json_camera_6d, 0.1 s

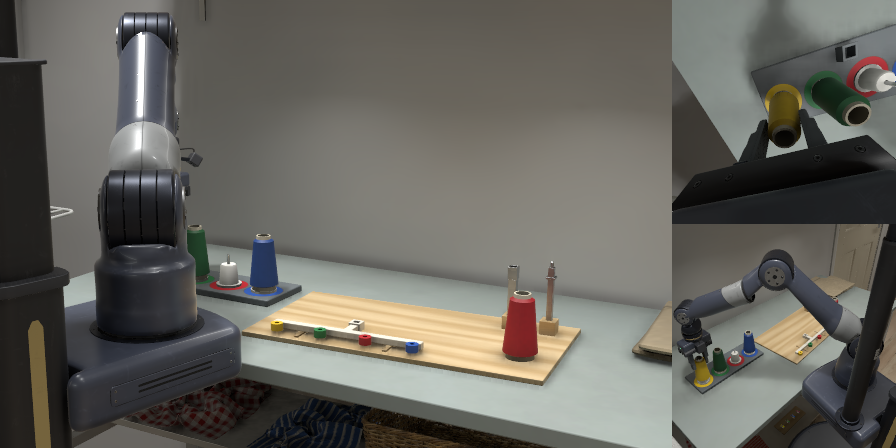R -352 12 1976, 0 98 21, 87 10 -48, 43. Camera 544, 0 -98 -21
{"arm": {"position": [-0.352, 0.012, 1.976], "rotation": [0.490, -0.180, 0.853, 0.872, 0.104, -0.479], "gripper": 0.043}}

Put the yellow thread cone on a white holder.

{"arm": {"position": [-0.352, 0.019, 1.978], "rotation": [0.490, -0.181, 0.853, 0.872, 0.105, -0.478], "gripper": 0.037}}
